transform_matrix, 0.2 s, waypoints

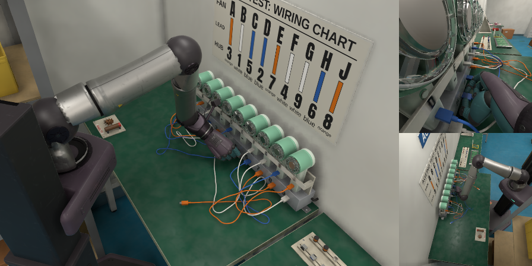R 454 -400 19, 40 -49 -78, -72 -69 6, 4, tips 16 33 106, 18 60 109, 6 45 63, -10 43 56, -22 42 51. Base. Camera -459 -472 901, 73 17 -66, 24 -97 1
matrix: 0.566 -0.721 0.400 0.454 -0.536 -0.691 -0.485 -0.400 0.626 0.060 -0.777 0.019; gripper: 0.004; thumb: 0.016 0.033 0.106; index: 0.018 0.060 0.109; middle: 0.006 0.045 0.063; ring: -0.010 0.043 0.056; little: -0.022 0.042 0.051
base: 0.000 0.000 0.000

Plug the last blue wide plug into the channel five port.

matrix: 0.559 -0.722 0.407 0.462 -0.527 -0.689 -0.497 -0.407 0.640 0.063 -0.766 0.021; gripper: 0.000; thumb: 0.020 0.051 0.096; index: 0.022 0.041 0.098; little: -0.021 0.041 0.052
